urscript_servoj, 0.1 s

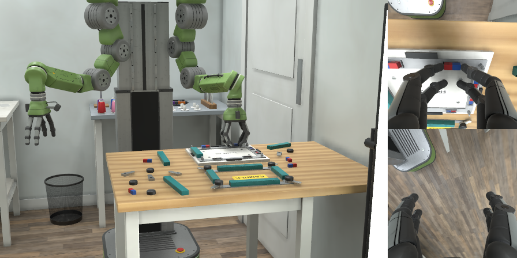R joints 50 -27 61 72 130 135 103, 306 -464 74, 0 0 -100, 92 -38 0, 126, tips 18 -74 147, 18 74 147, -18 74 147, -18 -74 147. L joints 20 -34 60 72 39 -112 -73, 415 304 33, 12 0 -99, 0 100 0, 31, tips 19 23 147, 18 -24 147, -18 -17 146, -18 17 145. Torso joints 761. Base. Camera 2313 -312 509, -95 22 -20, 23 97 0
servoj([0.8682, -0.4731, 1.0595, 1.2594, 2.2684, 2.3492, 1.7931]) # right
rq_move(0) # right
set_thumb([0.018, -0.074, 0.147]) # right
set_index([0.018, 0.074, 0.147]) # right
set_middle([-0.018, 0.074, 0.147]) # right
set_ring([-0.018, -0.074, 0.147]) # right
servoj([0.3407, -0.5892, 1.0554, 1.2537, 0.6830, -1.9576, -1.2717]) # left
rq_move(192) # left
set_thumb([0.019, 0.023, 0.147]) # left
set_index([0.018, -0.024, 0.147]) # left
set_middle([-0.018, -0.017, 0.146]) # left
set_ring([-0.018, 0.017, 0.145]) # left
set_torso([0.761])
set_base([0.000, 0.000, 0.0000])

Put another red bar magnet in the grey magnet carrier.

servoj([0.3406, -0.5985, 1.0741, 1.2594, 0.6945, -1.9794, -1.2595]) # left
rq_move(183) # left
set_thumb([0.019, 0.026, 0.147]) # left
set_index([0.018, -0.027, 0.147]) # left
set_middle([-0.018, -0.020, 0.146]) # left
set_ring([-0.018, 0.021, 0.145]) # left
set_base([0.000, 0.000, 0.0001])
